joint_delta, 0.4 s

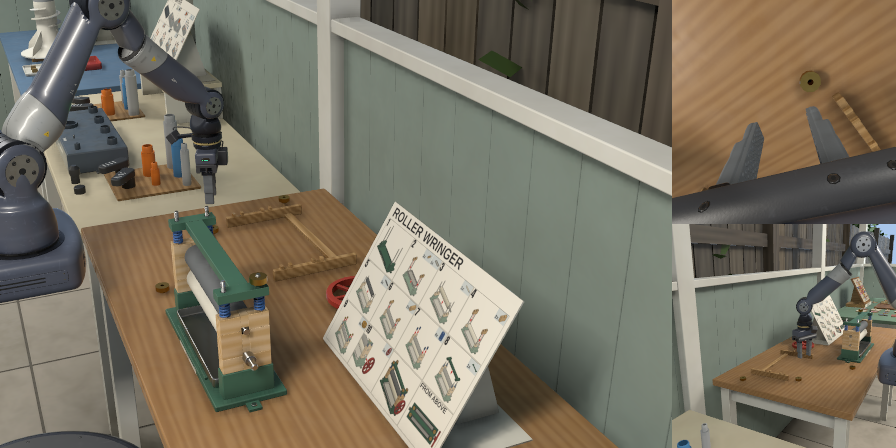R joints -18 44 89 0 48 39, 494 142 118, 0 0 -100, 35 93 0, 45. Torso joints 532. Base. Camera 15 -1757 898, 35 84 -41, 92 -39 -1

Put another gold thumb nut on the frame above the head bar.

R452550457499492414500 B500500500
